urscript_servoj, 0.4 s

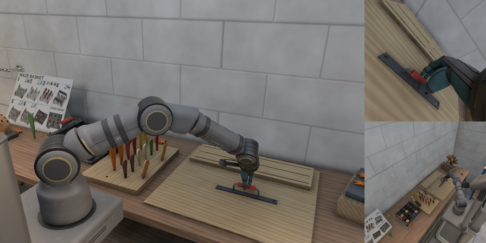R joints 49 62 -2 61 47 42 -82, 500 -392 50, 0 0 -100, 100 0 0, 19, tips 13 23 104, 18 56 105, 4 55 105. Torso joints 582. Base. Camera -414 -556 657, 84 38 -38, 42 -91 1
servoj([0.8622, 1.0754, -0.0313, 1.0660, 0.8158, 0.7248, -1.4234])
rq_move(194)
set_thumb([0.013, 0.023, 0.104])
set_index([0.018, 0.056, 0.105])
set_middle([0.004, 0.055, 0.105])
set_torso([0.582])
set_base([0.000, 0.000, 0.0000])

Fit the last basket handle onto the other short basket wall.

servoj([0.8642, 1.0854, -0.0275, 1.0630, 0.8188, 0.7175, -1.4295])
rq_move(222)
set_thumb([0.013, 0.024, 0.104])
set_index([0.018, 0.048, 0.105])
set_middle([0.004, 0.046, 0.106])
set_base([0.000, 0.000, 0.0001])
